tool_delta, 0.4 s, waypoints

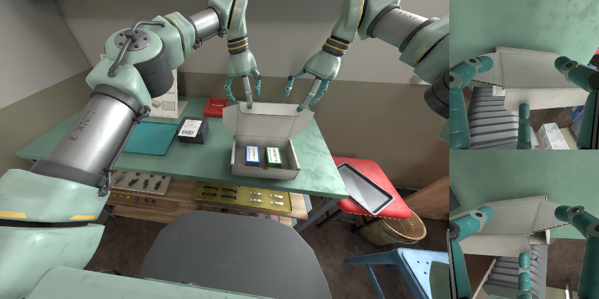R 261 262 485, -24 97 1, 66 17 -74, 90, tips 0 -53 147, 46 26 146, -46 27 147. L 78 264 507, 24 97 -5, 79 -17 59, 90, tips 0 53 147, 46 -26 147, -46 -27 146. Base. Head 7 46. Camera 490, 0 72 69, 100 0 0

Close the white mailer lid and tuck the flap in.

R498488507503497499499i500500501m500499500 L503499503497498499499t500501500i500500500m501500500 B500500500
